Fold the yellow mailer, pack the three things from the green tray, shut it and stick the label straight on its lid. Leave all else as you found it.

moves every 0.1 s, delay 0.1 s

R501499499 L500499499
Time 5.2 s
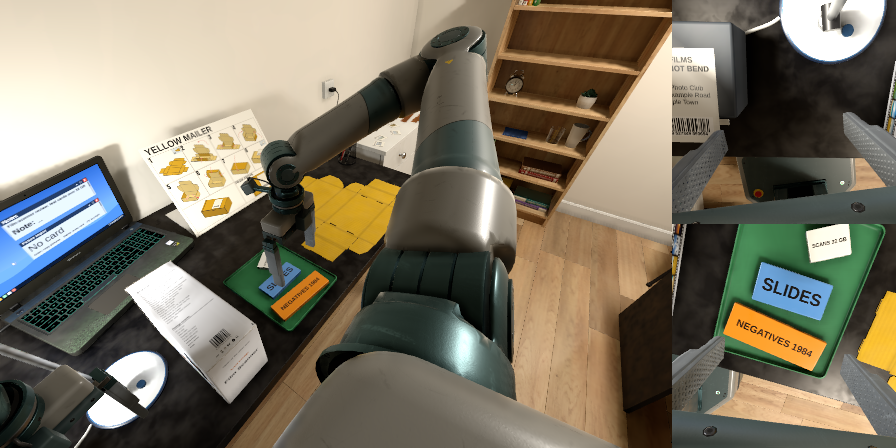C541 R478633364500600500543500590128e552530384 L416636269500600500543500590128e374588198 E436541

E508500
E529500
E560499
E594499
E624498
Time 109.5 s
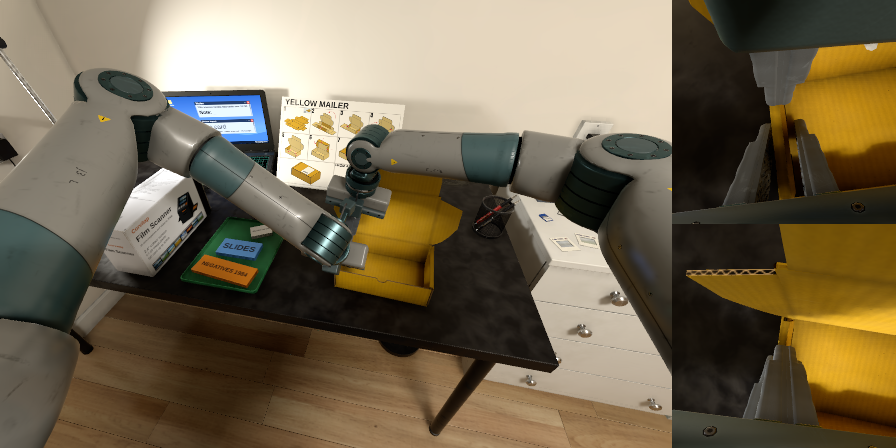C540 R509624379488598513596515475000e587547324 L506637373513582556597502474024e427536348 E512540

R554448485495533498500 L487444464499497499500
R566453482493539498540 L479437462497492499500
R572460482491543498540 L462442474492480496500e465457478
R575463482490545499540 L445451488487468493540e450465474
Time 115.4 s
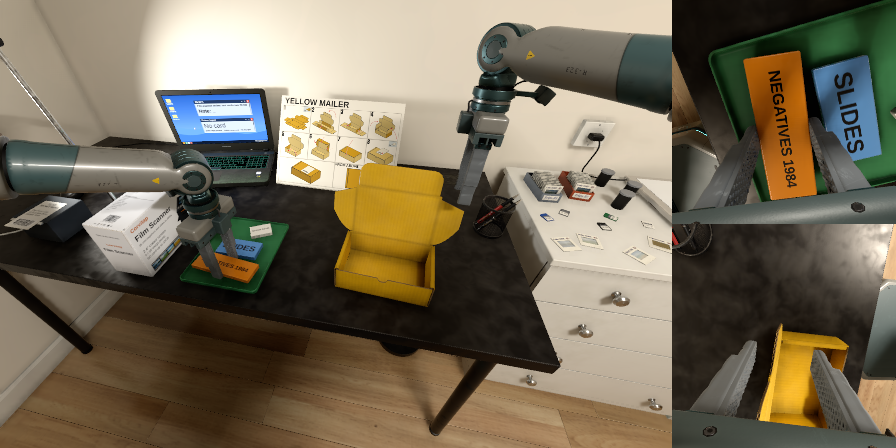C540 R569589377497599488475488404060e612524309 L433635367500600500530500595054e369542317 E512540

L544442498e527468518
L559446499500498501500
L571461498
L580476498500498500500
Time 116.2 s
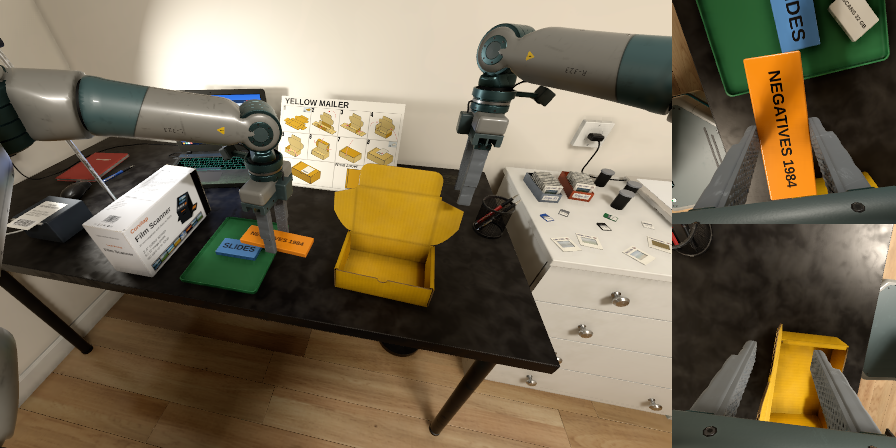C540 R569589377497599488475488404060e612524309 L475614367499600500527500596054e399527335 E512540

L589502493e579497528
L589503491
L588505489
L587507486
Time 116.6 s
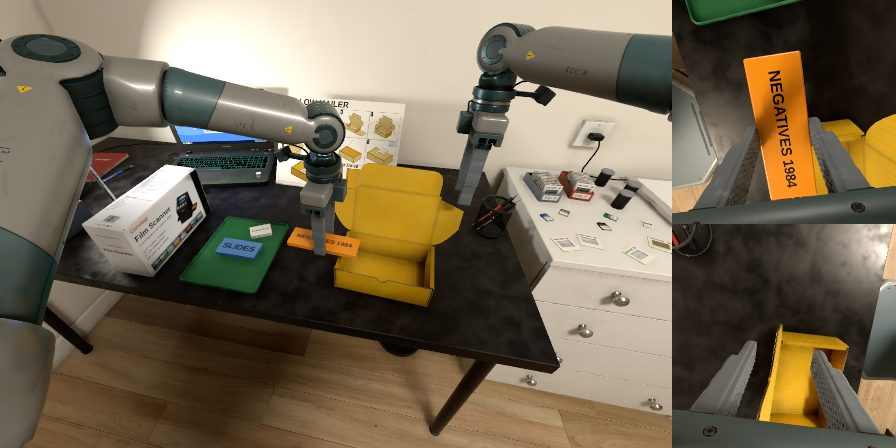C540 R569589377497599488475488404060e612524309 L502615366499600499525501597054e423526344 E512540

L584509486
L577514486e575513508
L559526491e560519506
L538537496e542524505
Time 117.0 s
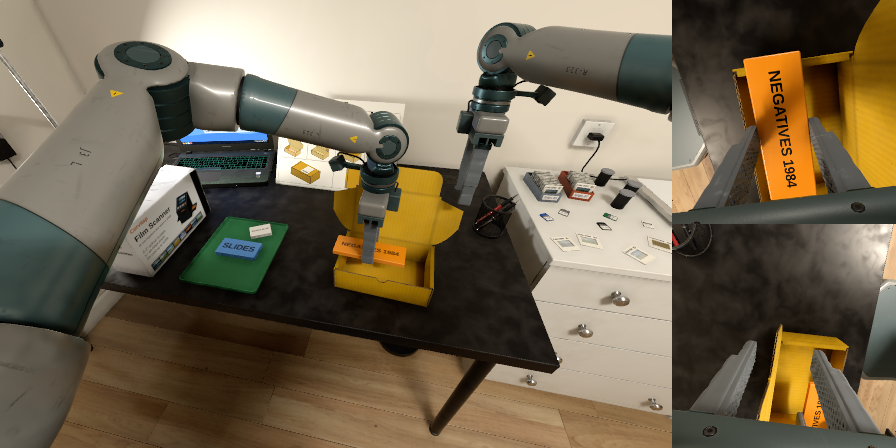C540 R569589377497599488475488404060e612524309 L526620362499600499525501597054e446529347 E512540

L519546501
L508547504501500499500
L502542503
L500533501
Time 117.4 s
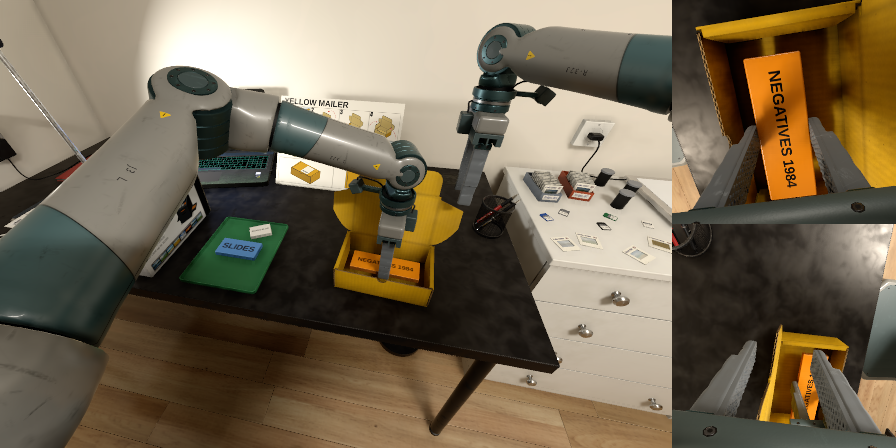C540 R569589377497599488475488404060e612524309 L531632363500600500526501597054e452535348 E512540

L499521500
hold
hold
hold
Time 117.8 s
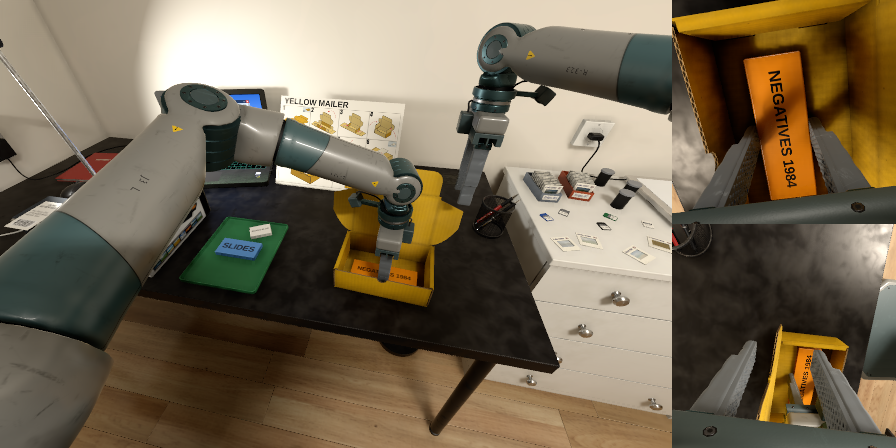C540 R569589377497599488475488404060e612524309 L531639363500600500526500597054e453541349 E512540

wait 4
L498499498
hold
hold
hold
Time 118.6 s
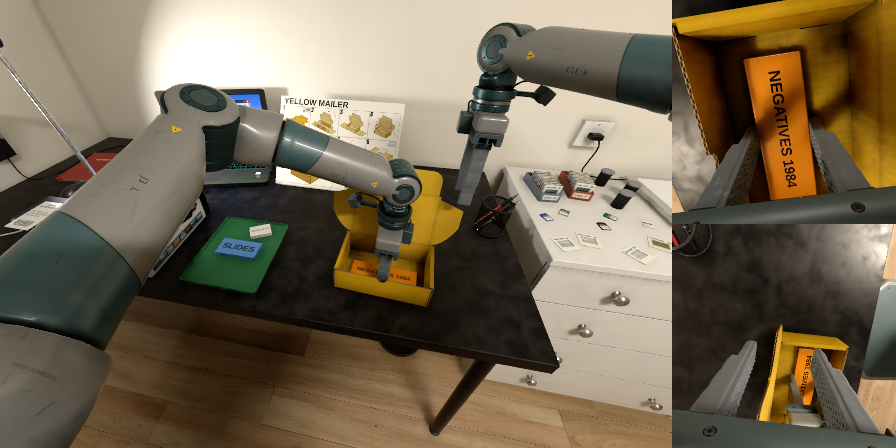C540 R569589377497599488475488404060e612524309 L530639363500600500526500597054e452541349 E512540

hold
L499498500500500500510
hold
hold
hold
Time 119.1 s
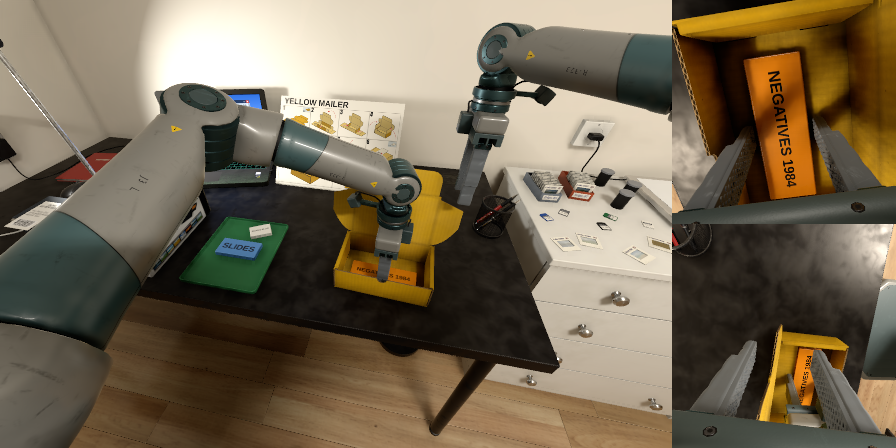C540 R569589377497599488475488404060e612524309 L530639363500600500526500597064e452541349 E512540

L499488498
L499468496
L493448495
L482435496
L463440500e461465493
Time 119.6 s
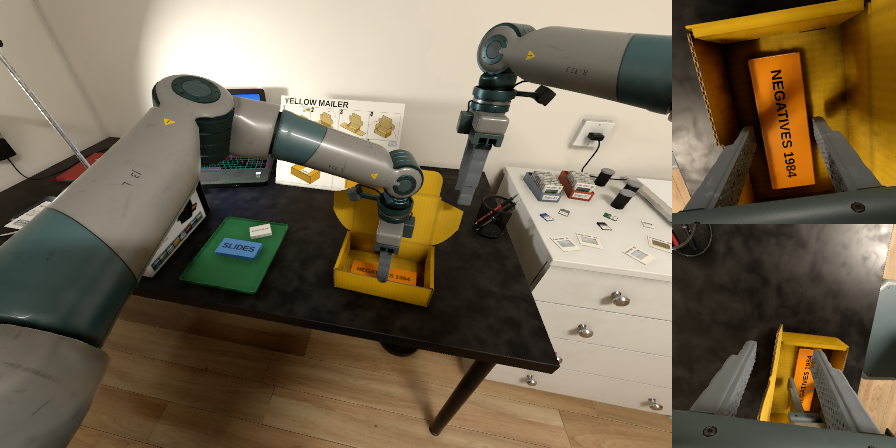C540 R569589377497599488475488404060e612524309 L530632362500600500526500597064e451537348 E512540

L441456505e443472492
L424474511
L415486513
L412492516
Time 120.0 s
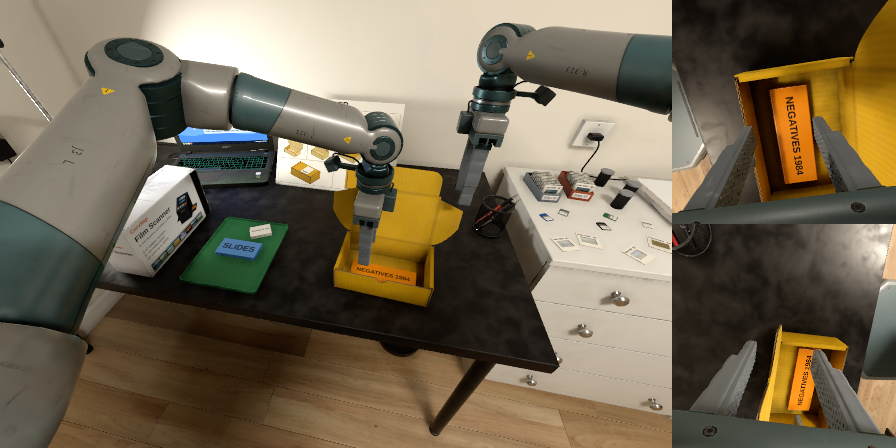C540 R569589377497599488475488404060e612524310 L516617364500600501526499597064e435527346 E512540

L411496518500499501500e424504483
L411499521500498501500e428507480
L412503523e433509478
L413505524500497501508e437514477
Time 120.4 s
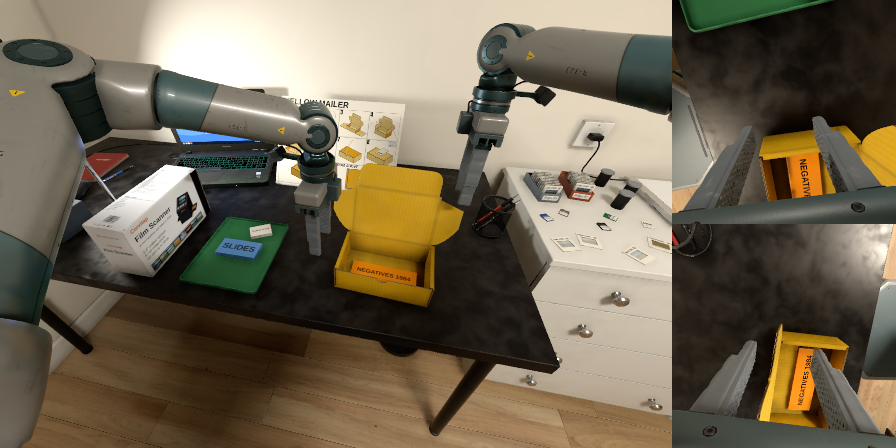C540 R569589377497599488475488404060e612524309 L489615369500600501525499597064e411527341 E512540

L414507525500497501500e442515476
L414508526500497500500e446517475
L414511526500497500500e452516475
L419513524500497500500
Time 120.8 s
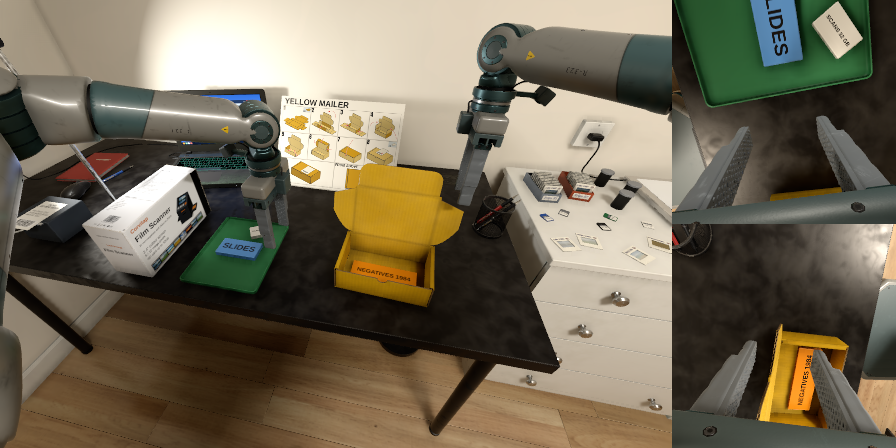C540 R569589377497599488475488404060e612524309 L459618378500600500522500598072e388532330 E512540

L429514522500497501500
L446512516
L468508509
hold
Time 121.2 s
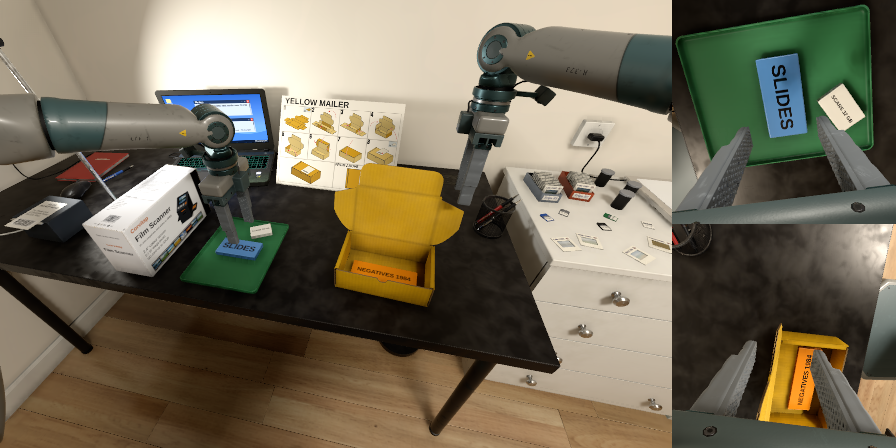C540 R569589377497599488475488404060e612524309 L438622384500600500519500598072e379536325 E512540

hold
hold
hold
hold
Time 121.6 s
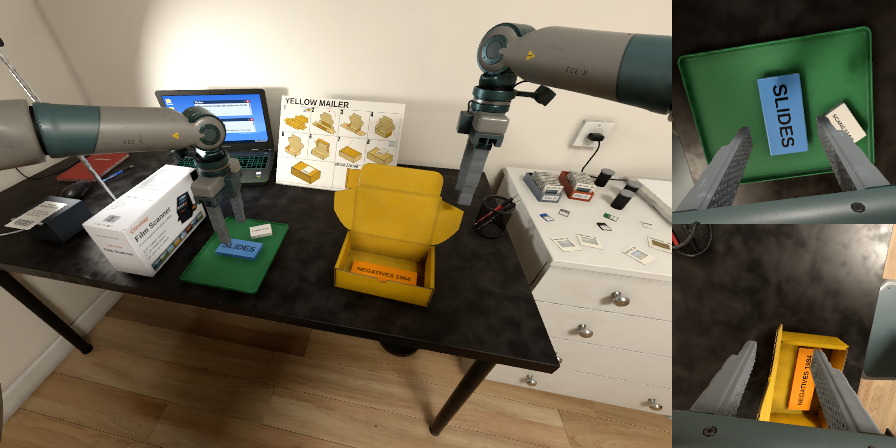C540 R569589377497599488475488404060e612524309 L436623385500600500519500598072e378537324 E512540

hold
L501498499
L502498499
hold
L502498499
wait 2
L501513499
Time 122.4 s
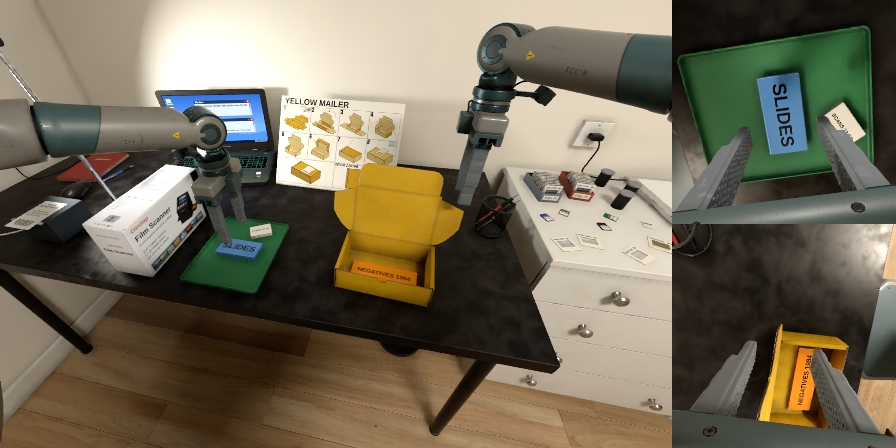C540 R569589377497599488475488404060e612524309 L436622385500600500519500598072e378536325 E512540

L501527499
L500537499
L500536499
L500531499e505512506
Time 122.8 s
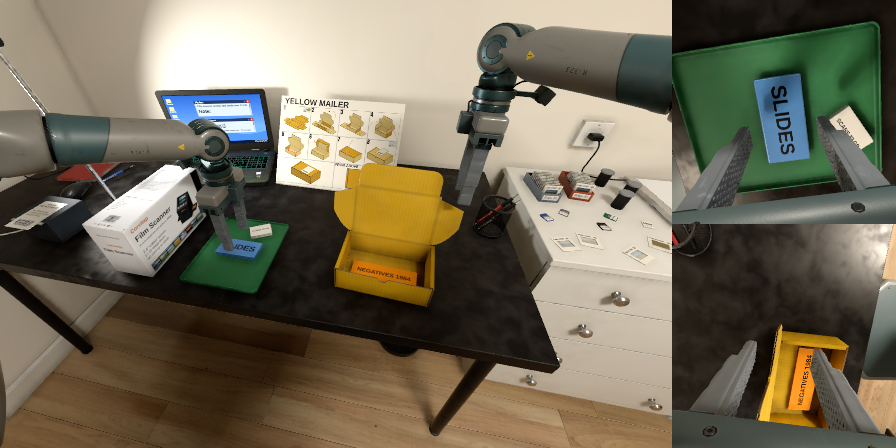C540 R569589377497599488475488404060e612524309 L436630385500600500519500598072e379539326 E512540

L501526498
L501518498
L501510498500501500496
hold
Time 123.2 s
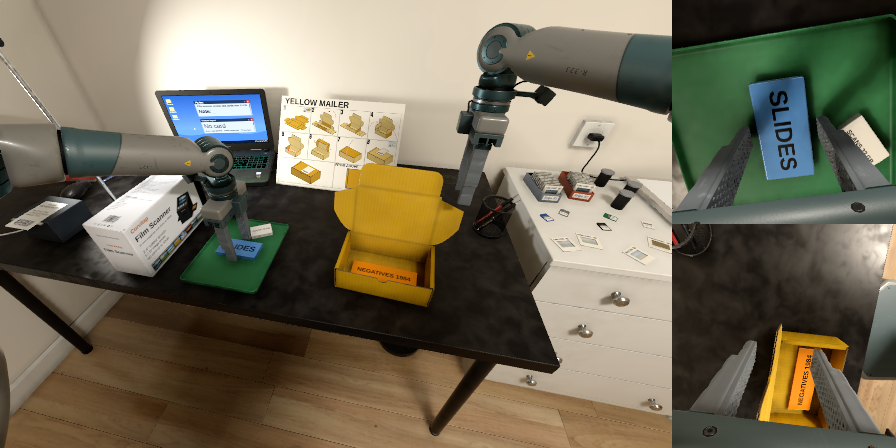C540 R569589377497599488475488404060e612524310 L436638385500600500519500598071e380543327 E512540

L501500499501501500496
hold
L500499499500500500496
hold
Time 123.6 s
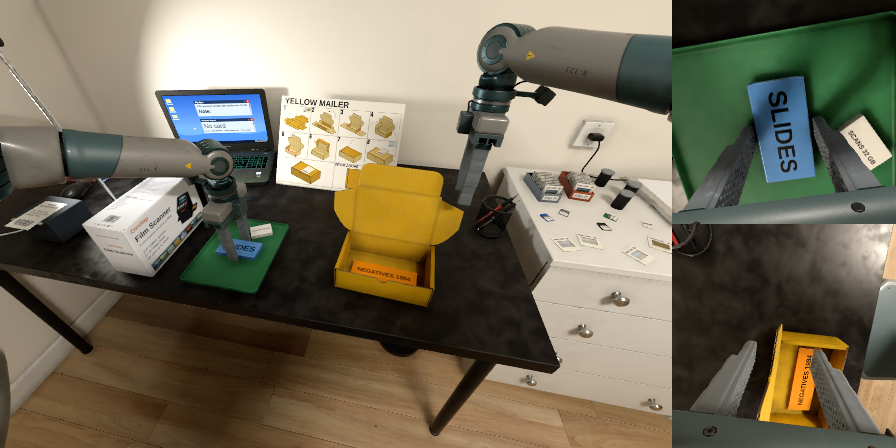C540 R569589377497599488475488404060e612524309 L436639385500600500520500598059e380543327 E512540

L500498499500500500496
hold
L501498499500500500496
hold
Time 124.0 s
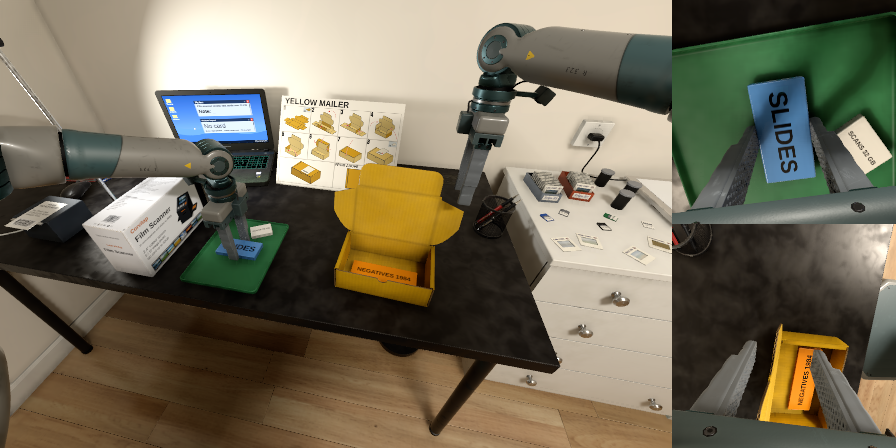C540 R569589377497599488475488404060e612524309 L436639385500600500520500598056e380543327 E512540

hold
hold
L502485499
L505470497
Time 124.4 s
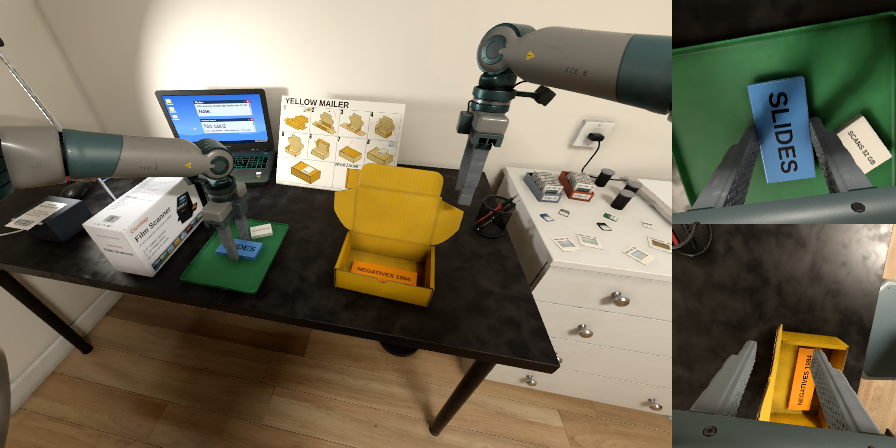C540 R569589377497599488475488404060e612524309 L436639385500600500520500598055e380543327 E512540

L516451494
L530441489500501500500
L547441484500502500500e522469509
L562447480500503500500e532469515
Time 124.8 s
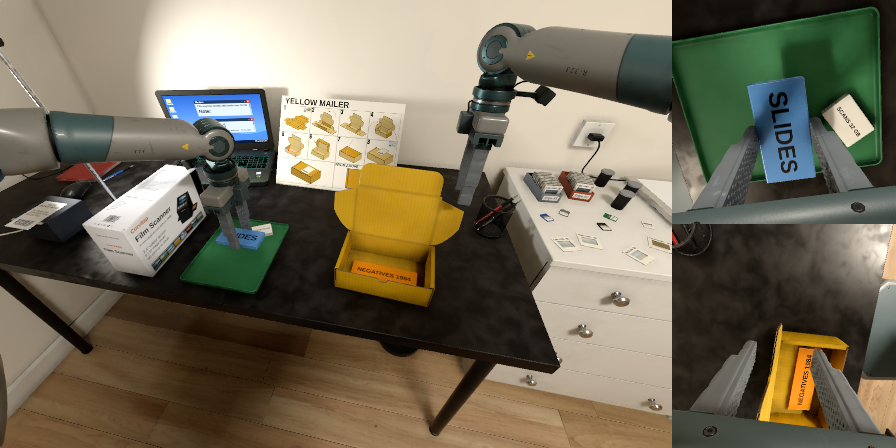C540 R569589377497599488475488404060e612524309 L441626383500600500520500598055e380539326 E512540

L574463475e542473521
L582479472500503500500e551480526
L586491471e557486528
L588496471500503500500e564490529
